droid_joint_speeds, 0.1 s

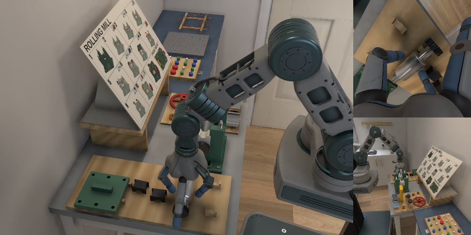R joints -100 86 30 112 0 38 2, 389 250 36, 0 0 -100, 98 19 0, 54, tips 0 -36 158, 124 0 138, 0 36 157, -125 0 138. Torso joints 592. Base. Camera 156 875 849, 30 -71 -63, -92 -39 0

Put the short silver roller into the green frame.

[0.01, -0.01, 0.01, -0.01, 0.00, 0.00, 0.00, 0.67, 0.000, 0.000, 0.000, 0.000, 0.000, 0.000, 0.000, 0.000, 0.000, 0.000, 0.000, 0.000, 0.000, 0.000, 0.000, 0.00]
